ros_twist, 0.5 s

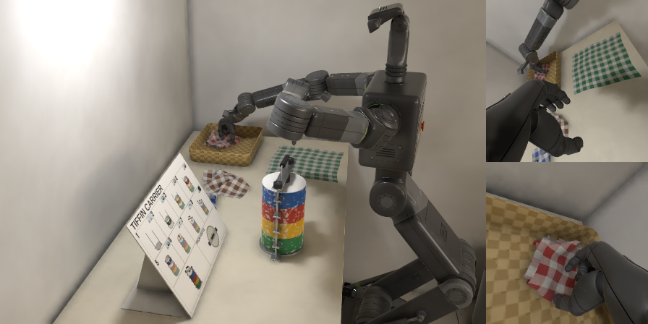R 709 -278 28, 2 0 -100, 91 -41 2, 26, tips 15 18 125, 15 75 126, 6 44 75, -9 40 66, -21 39 59. L 311 81 251, 0 0 -100, -46 89 0, 59, tips 15 -10 124, 21 -84 125, 4 -84 125, -12 -85 121, -27 -87 109. Base. Camera -133 1654 954, 33 -83 -44, -93 -37 0

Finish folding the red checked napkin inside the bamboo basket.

right_twist: {linear: {x: 0.000, y: -0.001, z: -0.016}, angular: {x: 0.00, y: 0.00, z: 0.00}}
right_gripper: {position: 0.026}
right_thumb: {thumb_x: 0.000, thumb_y: 0.000, thumb_z: 0.000}
right_index: {index_x: 0.000, index_y: 0.000, index_z: 0.000}
right_middle: {middle_x: 0.000, middle_y: 0.000, middle_z: 0.000}
right_ring: {ring_x: 0.000, ring_y: 0.000, ring_z: 0.000}
right_little: {little_x: 0.000, little_y: 0.000, little_z: 0.000}
left_twist: {linear: {x: 0.000, y: 0.000, z: 0.000}, angular: {x: 0.00, y: 0.00, z: 0.00}}
left_gripper: {position: 0.059}
left_thumb: {thumb_x: 0.000, thumb_y: 0.000, thumb_z: 0.000}
left_index: {index_x: 0.000, index_y: 0.000, index_z: 0.000}
left_middle: {middle_x: 0.000, middle_y: 0.000, middle_z: 0.000}
left_ring: {ring_x: 0.000, ring_y: 0.000, ring_z: 0.000}
left_little: {little_x: 0.000, little_y: 0.000, little_z: 0.000}
cmd_vel: {linear: {x: 0.000, y: 0.000}, angular: {z: 0.000}}
